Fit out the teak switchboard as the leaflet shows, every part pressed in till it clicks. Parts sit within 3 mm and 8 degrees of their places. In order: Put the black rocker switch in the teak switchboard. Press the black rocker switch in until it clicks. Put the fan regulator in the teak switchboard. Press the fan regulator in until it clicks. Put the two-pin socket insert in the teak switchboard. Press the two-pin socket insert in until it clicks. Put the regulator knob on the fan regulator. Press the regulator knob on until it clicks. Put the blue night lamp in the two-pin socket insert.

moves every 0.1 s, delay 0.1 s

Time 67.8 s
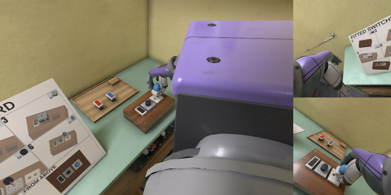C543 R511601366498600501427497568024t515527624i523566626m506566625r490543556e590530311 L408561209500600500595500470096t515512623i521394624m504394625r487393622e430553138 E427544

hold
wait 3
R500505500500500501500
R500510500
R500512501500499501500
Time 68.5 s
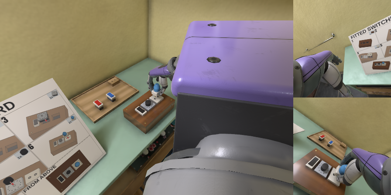C543 R511603366497600501427497568024t515527624i523566626m506566625r490543556e589530311 L408561209500600500595500470096t515512623i521394624m504394625r487393622e430553138 E427544

R500510501
hold
R500502500
hold
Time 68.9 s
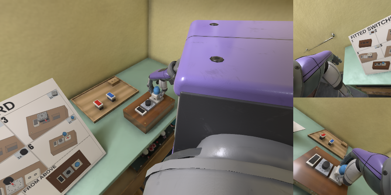C543 R511606367497600501426497567024t515527624i523566626m506566625r490543556e589532312 L408561209500600500595500470096t515512623i521394624m504394625r487393622e430553138 E427544

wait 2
R500504500
R500508500
R500511500
R500511500e500510500
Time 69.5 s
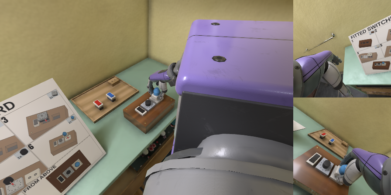C543 R511608367497600501426497567024t515527624i523566626m506566625r490543556e589532312 L408561209500600500595500470096t515512623i521394624m504394625r487393622e430553138 E427544

R500513500
R500515500
R500511500
R501507500
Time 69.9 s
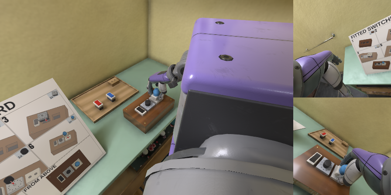C543 R511609367496600502426496567023t515527624i523565625m506565624r490543556e589535313 L408561209500600500595500470096t515512623i521394624m504394625r487393622e430553138 E427544

R501503500
R500500500t503529490i498485495m500487495
R500500500t501510498i500495499m500495499
R500500500t500499500i500501500m500500499
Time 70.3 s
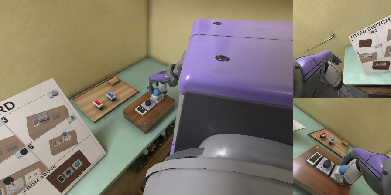C543 R511608367497600501426497567024t515527624i523565625m506566625r490543556e589533312 L408561209500600500595500470096t515512623i521394624m504394625r487393622e430553138 E427544

Rt500499500m500501500
Rt500499500i500502500m500502500
Rt500498500i500502500m500502500
Rt500494500i500505500m500506500r500499502
Rt500492500i500508500m500508500r500499505
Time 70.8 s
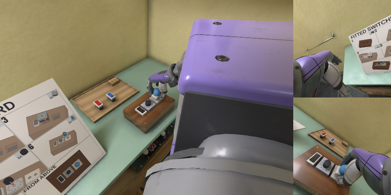C543 R511608367497600501426497567030t515523624i523568626m506569625r490543556e589533312 L408561209500600500595500470096t515512623i521394624m504394625r487393622e430553138 E427544

Rt500495500i500506500r500498506
Rm500502500r500498506
Rr500499505
Rr500500504
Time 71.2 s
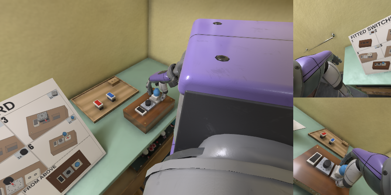C543 R511608367497600501426497567043t515518624i523575626m506576625r490540562e589533312 L408561209500600500595500470096t515512623i521394624m504394625r487393622e430553137 E427544

Rt500501500
hold
hold
R500490500
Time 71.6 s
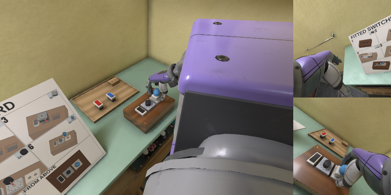C543 R511608367497600501426497567042t515518624i523575626m506575625r490540566e589533312 L408561209500600500595500470096t515512623i521394624m504394625r487393622e430553137 E427544

R500478500t500497500i500503500m500503500
R500465500t500492500i500508500m500509500e504482493
R500454500t500486500i500514500m500514500e503480491
R500450500t500484500i500516500m500516500e503480490
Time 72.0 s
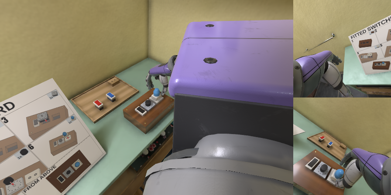C543 R511598367497600502426497567051t515514624i523580626m506580625r490540566e590529311 L408561209500600500595500470096t515512623i521394624m504394625r487393622e430553137 E427544

R500452500e502482491
R500462500
R500475500
R500488501
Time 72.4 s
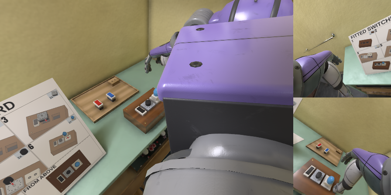C543 R511580367497600502426497567079t514500624i523594626m506594625r490540566e591521307 L408561209500600500595500470096t515512623i521394624m504394625r487393622e430553138 E427544

R500496501
hold
hold
hold
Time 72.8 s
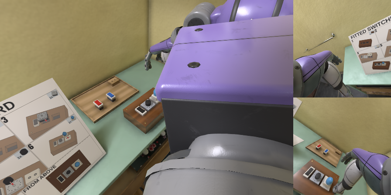C543 R511578367497600501426497567079t514500624i523594626m506594625r490540566e591520306 L408561209500600500595500470096t515512623i521394624m504394625r487393622e430553138 E427544

hold
hold
hold
hold
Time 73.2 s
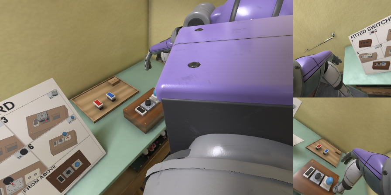C543 R511578367497600501426497567079t514500624i523594626m506594625r490540566e591520306 L408561209500600500595500470096t515512623i521394624m504394625r487393622e430553138 E427544

hold
hold
hold
hold
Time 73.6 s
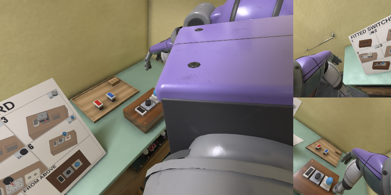C543 R511578367497600501426497567079t514500624i523594626m506594625r490540566e591520306 L408561209500600500595500470096t515512623i521394624m504394625r487393622e430553138 E427544

done
